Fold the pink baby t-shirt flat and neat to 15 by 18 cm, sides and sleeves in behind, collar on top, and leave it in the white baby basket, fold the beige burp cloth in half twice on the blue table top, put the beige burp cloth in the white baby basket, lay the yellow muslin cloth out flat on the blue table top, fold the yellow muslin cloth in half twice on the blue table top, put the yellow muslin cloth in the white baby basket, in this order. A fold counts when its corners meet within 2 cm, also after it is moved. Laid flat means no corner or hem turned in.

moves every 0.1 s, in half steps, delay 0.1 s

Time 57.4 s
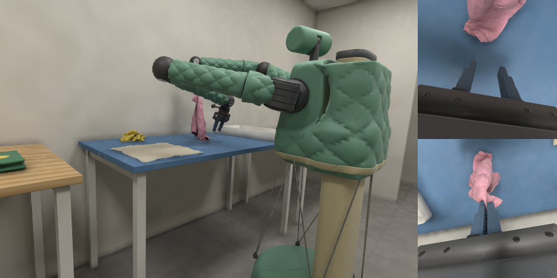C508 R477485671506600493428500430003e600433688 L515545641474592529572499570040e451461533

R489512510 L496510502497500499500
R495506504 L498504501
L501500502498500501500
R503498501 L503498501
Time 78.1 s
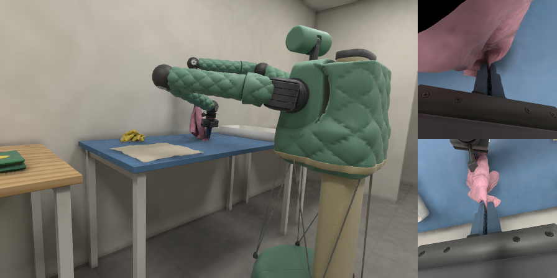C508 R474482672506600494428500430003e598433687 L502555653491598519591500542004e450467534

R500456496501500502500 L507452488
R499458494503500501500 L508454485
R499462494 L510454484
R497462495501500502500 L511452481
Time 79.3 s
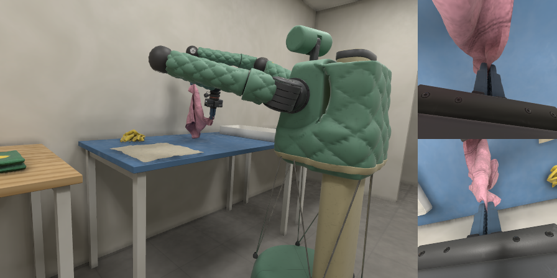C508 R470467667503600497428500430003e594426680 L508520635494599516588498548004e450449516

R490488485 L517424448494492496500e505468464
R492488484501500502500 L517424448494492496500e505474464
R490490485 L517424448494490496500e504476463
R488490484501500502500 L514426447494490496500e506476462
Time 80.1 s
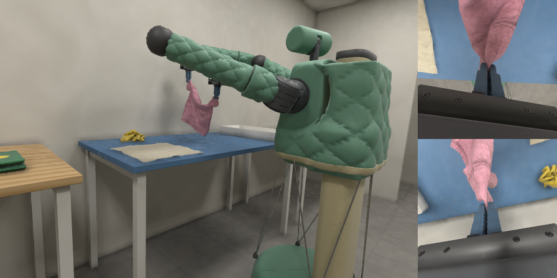C508 R463463659502600498428500430003e588423674 L513486610497600507580498561004e454435497

R490494483 L513436454494490496500e509482467
R490492483501500502500 L513438454494490496500e508486470
R490492485 L512442456495492498500e507488472
R491492486501500502500 L512448461496494497500
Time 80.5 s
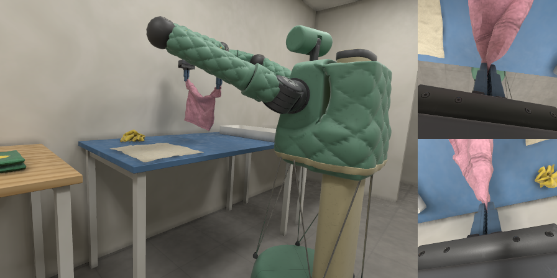C508 R460462656501600499428500430003e586423671 L515474601499600504576498565004e457430488

R492494488 L512454465497494499500
R493494490 L510460471496494500500
R496494491 L509464476496494500500
R498496492 L507472481497496499500
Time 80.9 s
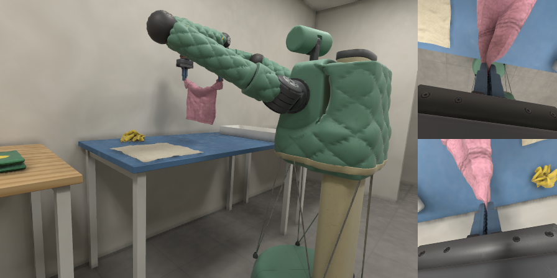C508 R458462653501600499428500430003e583423669 L517465593499600501573499568004e458428484

R500496496501500502500 L507480486499496498500
R501496497 L506486490e502500495
hold
hold
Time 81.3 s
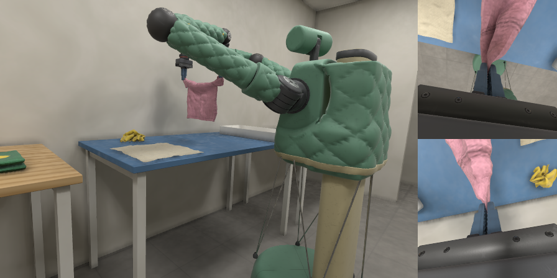C508 R457462652500600500428500430003e583423669 L518462590500600501571499570004e459426482

hold
hold
hold
R504496498
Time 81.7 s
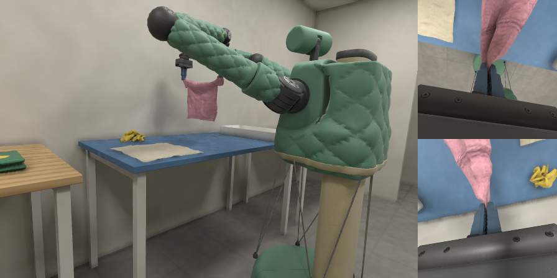C508 R457461652500600500428500430003e583423669 L518462591500600501571499570004e459426482

hold
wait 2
R499504498 L501504497
R495512494 L497510493
R488522488e470518483 L490520487
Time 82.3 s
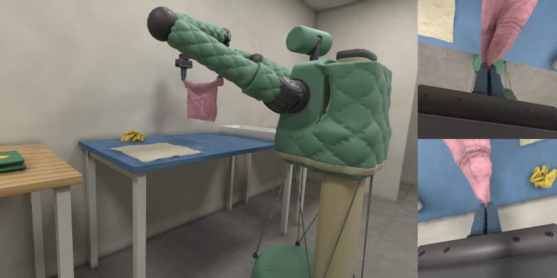C508 R456463652500600499428500430003e582424668 L517463590500600501571499570004e459428481

R483528484 L485530483498500501500
R482536482 L484538481
R484544485 L485542483
R489546490 L490544487e490532483
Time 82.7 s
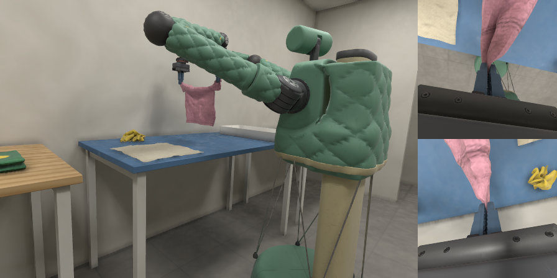C508 R451473648500600500429500430003e578427667 L512473586500600500571500570004e456434476

R493546494 L494544492e492526488
R501544502 L504544498
R510544506e486530507 L511544504
R515548513e492528511 L517548512
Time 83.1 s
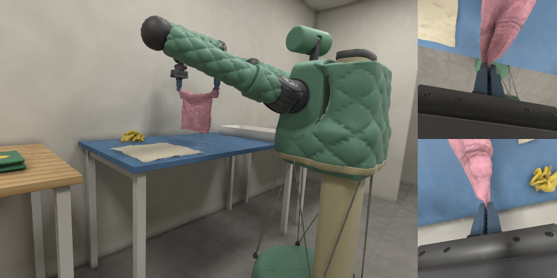C508 R451483648500600500428500430003e577432669 L512482586500600500571500570004e455438475

R518548516 L520550515
R523552520 L526552517
R525550524 L527552520e490514540
R531550527 L533552527e492508548
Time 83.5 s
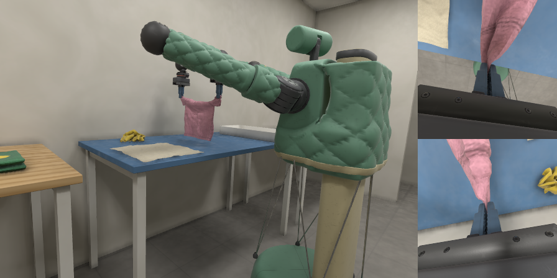C508 R455494653500600500428500430003e581436675 L517494589500600500571500570004e453440482

R537548531 L537550531
R543550539 L544550537
R546550545e523530534 L548550541
R549548547e526524532 L550548545
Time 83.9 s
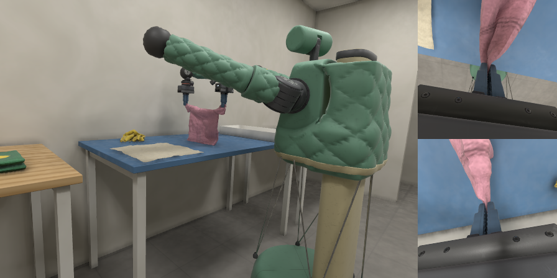C508 R463506661500600500428500430003e588441684 L525506597500600500571500570004e452440497

R552546548 L553548546
R552546548 L555546547e504508593
R555546551 L556546548e512506599
R555542551 L557542550
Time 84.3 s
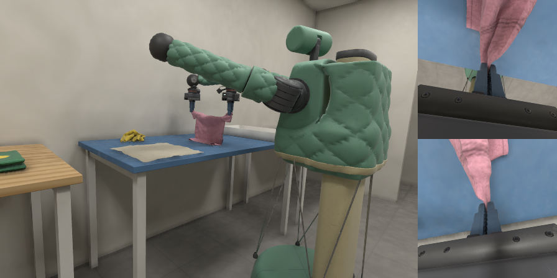C508 R474517672500600500429499430003e599445693 L537517608500600499571501570004e454440518

R557542555 L558542552
R556540553e537530531 L558542552e518518598
R556540553e538528528 L558542552
R555536551e537528527 L555538551
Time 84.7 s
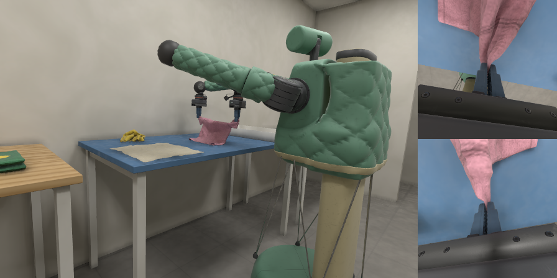C508 R486527684500600500428499430003e611449701 L549527620500600499571501570004e458442540

R556536548e536530525 L554536548
R554536548 L552536548
R550536545 L550534545
R544534541 L546534540
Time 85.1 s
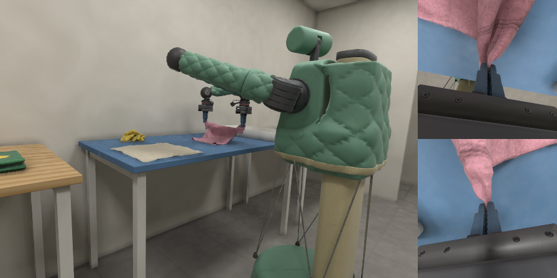C508 R498536695500600499428499430003e622453706 L560536631500600499571501570004e465446558

R539532535e518526514 L539534535
R531532527502500499500 L531532527
R526530521 L526532521
R522532518 L522532518e515526535
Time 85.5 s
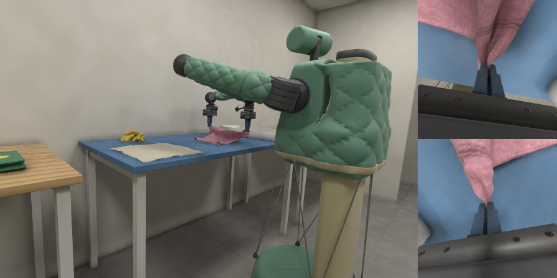C508 R505544702500600500428500430003e628457710 L567544638500600500571501570004e470451569

R519530517 L521532517e516524534
R518530514 L518530514
R514528511 L513530509
R509528505 L507528506
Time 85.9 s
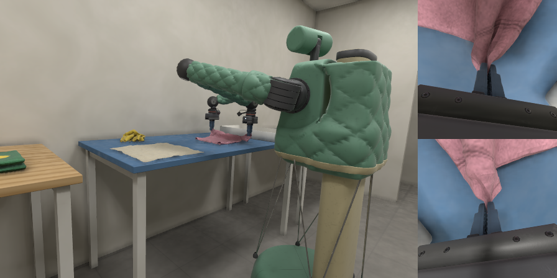C508 R509551706500600500428500430003e631461711 L571551642500600500571501570004e473455576

R505526502 L506526504
R505526502e487520500 L505526502
R505524502 L505524502
R502518499 L503520501
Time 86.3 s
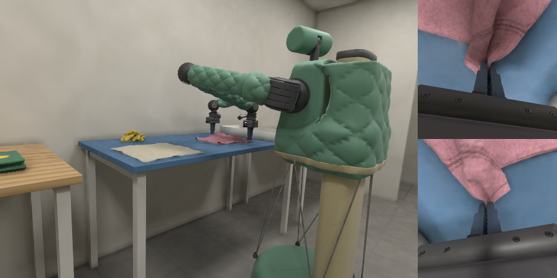C508 R510558707500600500428500430003e631463712 L572558643500600500571500570004e474459579

R502510499 L502512499
R501504497 L501504497
hold
hold
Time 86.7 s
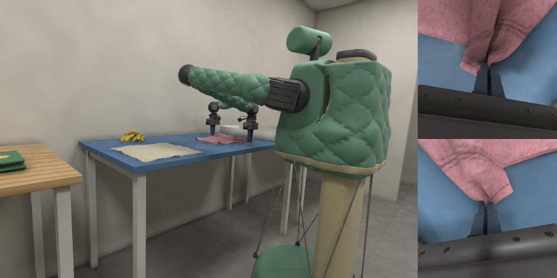C508 R510560707500600500428500430003e631465712 L573560643500600500571500570004e474460579

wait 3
R498496496 L498498496
hold
L498498496
hold
